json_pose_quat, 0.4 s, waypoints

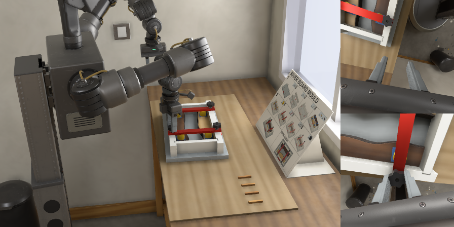R 398 11 991, 0 0 -100, 17 -98 0, 30. L 399 289 1136, 0 0 -100, -99 14 0, 42. Base. Camera -15 -1609 1904, 22 86 -45, 96 -26 -4
{"right": {"position": [0.398, 0.011, 0.991], "rotation": [0.000, -0.996, -0.087, 0.000], "gripper": 0.030}, "left": {"position": [0.399, 0.289, 1.136], "rotation": [0.002, -0.656, 0.755, 0.000], "gripper": 0.042}, "base": [0.000, 0.000, 0.000]}

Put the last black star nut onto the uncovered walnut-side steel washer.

{"right": {"position": [0.398, 0.011, 0.989], "rotation": [0.000, -0.917, 0.398, 0.000], "gripper": 0.000}, "left": {"position": [0.400, 0.289, 1.136]}}
